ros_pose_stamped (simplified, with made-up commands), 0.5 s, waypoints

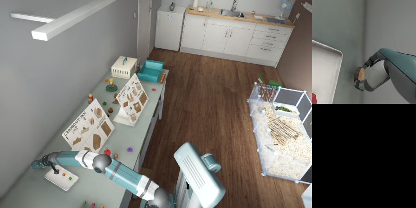R 817 -311 818, 21 -60 -77, 94 33 0, 26, tips 15 17 124, 15 73 125, 7 45 63. Base. Camera 159 619 2074, -5 -80 -60, -100 1 8
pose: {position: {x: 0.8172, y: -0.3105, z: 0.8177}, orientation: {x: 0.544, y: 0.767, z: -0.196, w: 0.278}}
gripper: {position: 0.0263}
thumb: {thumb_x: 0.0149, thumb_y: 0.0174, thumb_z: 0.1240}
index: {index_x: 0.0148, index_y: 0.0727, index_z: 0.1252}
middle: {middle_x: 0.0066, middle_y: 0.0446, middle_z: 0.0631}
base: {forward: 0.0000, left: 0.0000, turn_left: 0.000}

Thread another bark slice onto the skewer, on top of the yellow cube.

pose: {position: {x: 0.8186, y: -0.3071, z: 0.8073}, orientation: {x: 0.544, y: 0.767, z: -0.195, w: 0.279}}
gripper: {position: 0.0109}
thumb: {thumb_x: 0.0155, thumb_y: 0.0310, thumb_z: 0.1219}
index: {index_x: 0.0163, index_y: 0.0600, index_z: 0.1228}
middle: {middle_x: 0.0066, middle_y: 0.0447, middle_z: 0.0630}
